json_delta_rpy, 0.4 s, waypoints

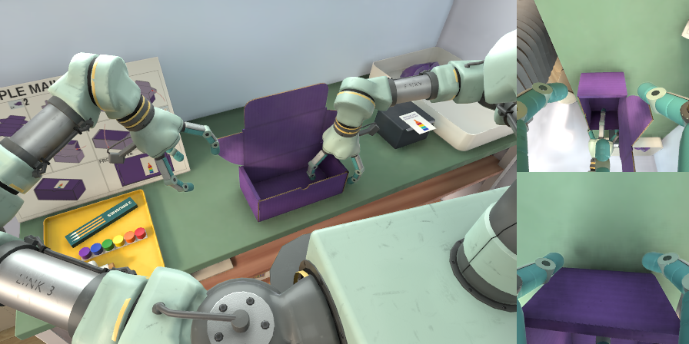R 486 -114 34, 11 2 -99, -93 36 -10, 95, tips 0 -55 147, 48 27 146, -48 28 147. L 442 235 185, 5 -46 -88, 81 53 -24, 85, tips 0 50 147, 44 -25 146, -44 -26 147. Base. Camera -54 230 665, 67 -18 -73, -26 -97 0

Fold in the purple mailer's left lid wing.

{"right": {"position": {"x": -0.3, "y": 3.5, "z": 1.7}, "rotation": {"roll": 0.3, "pitch": 0.4, "yaw": 0.0}, "thumb": {"thumb_x": 0.0, "thumb_y": -0.1, "thumb_z": 0.0}, "index": {"index_x": -0.5, "index_y": -0.6, "index_z": 0.6}, "middle": {"middle_x": 0.1, "middle_y": -0.1, "middle_z": 0.1}}, "left": {"position": {"x": 67.0, "y": -27.8, "z": -5.2}, "rotation": {"roll": -0.1, "pitch": 0.1, "yaw": 2.8}, "thumb": {"thumb_x": 0.0, "thumb_y": -0.1, "thumb_z": 0.0}, "index": {"index_x": 0.2, "index_y": -0.3, "index_z": 0.0}, "middle": {"middle_x": 0.3, "middle_y": -0.1, "middle_z": 0.0}}}
